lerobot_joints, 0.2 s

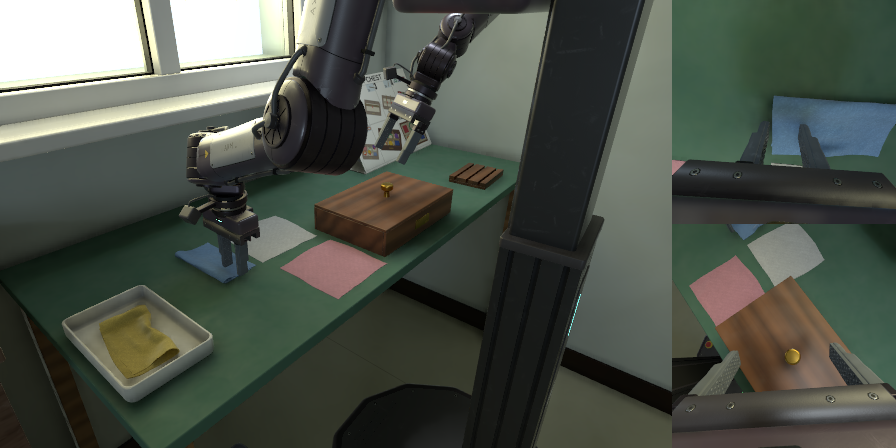R joints 11 80 -69 130 -16 -26 48, 274 -181 183, 27 38 -88, 82 -57 0, 110. L joints 1 18 -19 77 -41 -64 145, 403 193 22, 4 0 -100, 100 -5 4, 35. Torso joints 890. Base. Camera -196 668 482, 53 -72 -45, -81 -59 0
{"right_j1.pos": 11.1, "right_j2.pos": 80.2, "right_j3.pos": -69.2, "right_j4.pos": 130.0, "right_j5.pos": -16.5, "right_j6.pos": -25.9, "right_j7.pos": 48.1, "right_grip.pos": 100, "left_j1.pos": 1.1, "left_j2.pos": 17.6, "left_j3.pos": -18.7, "left_j4.pos": 77.1, "left_j5.pos": -40.9, "left_j6.pos": -64.4, "left_j7.pos": 144.8, "left_grip.pos": 32, "t1.pos": 889.8, "forward.pos": 0.0, "left.pos": 0.0, "turn_left.pos": 0.0}

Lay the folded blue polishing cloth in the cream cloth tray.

{"right_j1.pos": 11.1, "right_j2.pos": 80.2, "right_j3.pos": -69.2, "right_j4.pos": 130.0, "right_j5.pos": -16.5, "right_j6.pos": -25.9, "right_j7.pos": 48.1, "right_grip.pos": 100, "left_j1.pos": 1.5, "left_j2.pos": 17.8, "left_j3.pos": -19.5, "left_j4.pos": 76.0, "left_j5.pos": -39.7, "left_j6.pos": -63.4, "left_j7.pos": 144.2, "left_grip.pos": 32, "t1.pos": 889.8, "forward.pos": -0.1, "left.pos": 0.0, "turn_left.pos": 0.0}
